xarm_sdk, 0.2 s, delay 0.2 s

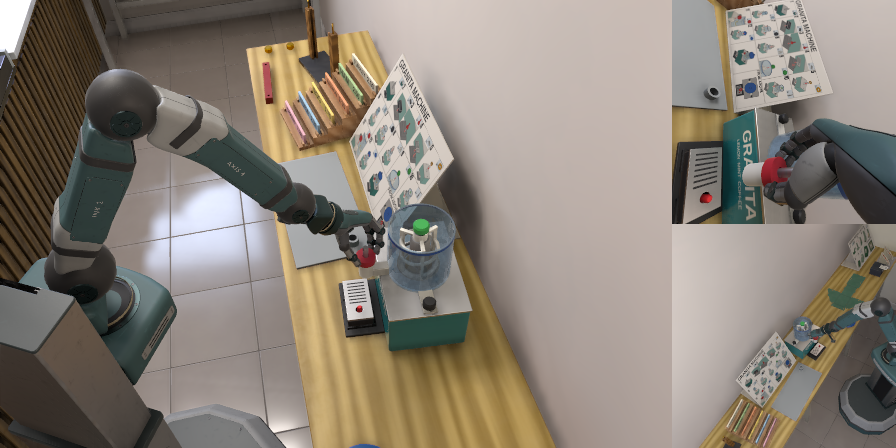R 366 -414 995, -16 -32 -93, 89 -46 1, 32, tips 15 23 124, 23 69 125, 5 70 124. Base. Camera -386 -654 1954, 63 25 -74, 31 -95 -6
arm.set_servo_cartesian([366.2, -414.1, 994.5, 179.5, 21.2, 62.2])
arm.set_gripper_position(285)
arm.move_thumb(15.0, 22.5, 124.3)
arm.move_index(22.8, 69.5, 125.3)
arm.move_middle(5.3, 69.9, 124.4)
base.move(0.0, 0.0, 0.0)

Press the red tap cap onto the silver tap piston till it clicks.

arm.set_servo_cartesian([365.1, -414.4, 978.9, 179.9, 21.0, 62.4])
arm.set_gripper_position(152)
arm.move_thumb(19.0, 60.5, 109.3)
arm.move_index(20.8, 48.6, 119.3)
arm.move_middle(5.3, 52.5, 117.9)
base.move(0.1, 0.0, 0.0)
